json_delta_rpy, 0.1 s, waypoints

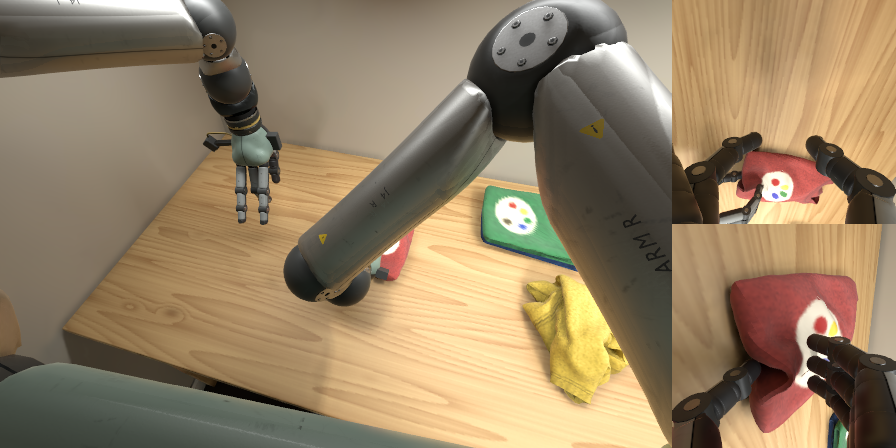R 476 6 46, 66 -13 -74, 73 -15 67, 44, tips 0 -32 145, 23 30 147, 0 30 147, -23 30 147. L 548 231 153, 0 -13 -99, 100 0 0, 41, tips 0 30 145, 23 -103 129, 0 -29 147, -23 -103 129. Base. Head 10 52. Camera 129 15 599, 60 10 -79, 17 -99 0

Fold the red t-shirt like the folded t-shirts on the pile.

{"right": {"position": {"x": -22.2, "y": 3.9, "z": 17.2}, "rotation": {"roll": 0.2, "pitch": 2.8, "yaw": -0.3}, "thumb": {"thumb_x": 0.0, "thumb_y": -0.3, "thumb_z": 0.0}, "index": {"index_x": 0.0, "index_y": 0.1, "index_z": -0.1}, "middle": {"middle_x": 0.0, "middle_y": 0.2, "middle_z": -0.1}, "ring": {"ring_x": 0.0, "ring_y": 0.2, "ring_z": 0.0}}, "left": {"position": {"x": 0.6, "y": 0.6, "z": 0.7}, "rotation": {"roll": 0.0, "pitch": 0.2, "yaw": 0.0}, "thumb": {"thumb_x": 0.0, "thumb_y": 0.0, "thumb_z": -0.1}, "index": {"index_x": 0.0, "index_y": 0.1, "index_z": 0.1}, "middle": {"middle_x": 0.0, "middle_y": -0.1, "middle_z": -0.1}, "ring": {"ring_x": 0.0, "ring_y": -0.1, "ring_z": 0.2}}, "base": {"forward": 0.1, "left": -0.2, "turn_left": 0.0}, "head": {"pan": -0.7, "tilt": 0.1}}
